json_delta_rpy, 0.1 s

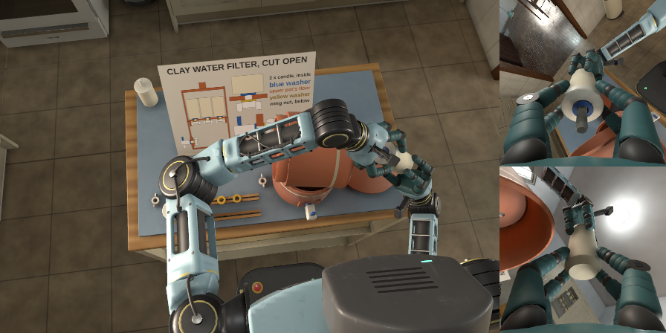R 359 -223 1129, 33 52 79, -56 -56 60, 35, tips 19 -25 130, 19 26 131, -19 25 131, -19 -24 131. L 366 -174 1181, -7 -69 -72, -65 58 -49, 34, tips 19 25 130, 19 -25 131, -19 -26 131, -19 26 131. Base. Camera 116 150 1941, 32 -3 -95, -11 -99 0

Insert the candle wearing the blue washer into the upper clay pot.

{"right": {"grip": 0.17}, "left": {"grip": 0.38, "thumb": {"thumb_x": 0.1, "thumb_y": 3.7, "thumb_z": 0.1}, "index": {"index_x": 0.0, "index_y": -4.0, "index_z": 0.3}, "middle": {"middle_x": 0.0, "middle_y": -3.4, "middle_z": 0.3}, "ring": {"ring_x": 0.0, "ring_y": 3.3, "ring_z": 0.2}}}
